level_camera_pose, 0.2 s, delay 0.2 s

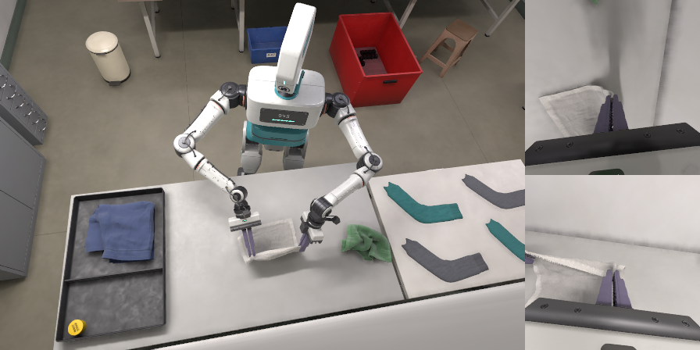R 42 1325 301, 23 57 -79, -97 7 -23, 4. L 255 1319 325, -15 92 -37, 20 -34 -92, 3. Base. Camera 1429, 6 89 45, 100 -7 0
R511831325523557421403507477004 L564830331485592463520466408003 B500500500

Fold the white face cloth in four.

R511831325524557421403507476000 L564830330485592463520466408000
